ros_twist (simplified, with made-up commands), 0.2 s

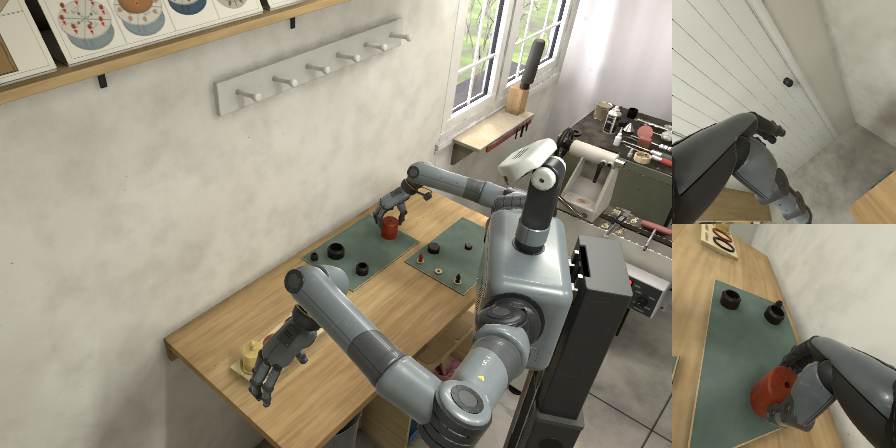R 419 -609 945, 0 0 -100, 93 38 0, 51, tips 17 14 123, 27 81 125, 6 81 125, -14 43 56. L 507 340 1230, 0 -1 -100, -56 -83 1, 96, tips 17 13 122, 29 -106 123, 6 -107 125, -18 -107 121. Camera 237 1042 2169, 18 -78 -60, -97 -24 2

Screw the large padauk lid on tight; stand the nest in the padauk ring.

right_twist: {linear: {x: 0.002, y: 0.008, z: -0.002}, angular: {x: 0.00, y: 0.02, z: -1.76}}
right_gripper: {position: 0.036}
right_thumb: {thumb_x: 0.000, thumb_y: 0.000, thumb_z: 0.000}
right_index: {index_x: 0.000, index_y: 0.000, index_z: 0.000}
right_middle: {middle_x: 0.000, middle_y: 0.000, middle_z: 0.000}
right_ring: {ring_x: 0.000, ring_y: 0.000, ring_z: 0.000}
left_twist: {linear: {x: -0.001, y: 0.003, z: 0.000}, angular: {x: 0.00, y: 0.00, z: 0.00}}
left_gripper: {position: 0.096}
left_thumb: {thumb_x: 0.000, thumb_y: 0.000, thumb_z: 0.000}
left_index: {index_x: 0.000, index_y: 0.000, index_z: 0.000}
left_middle: {middle_x: 0.000, middle_y: 0.000, middle_z: 0.000}
left_ring: {ring_x: 0.000, ring_y: 0.000, ring_z: 0.000}
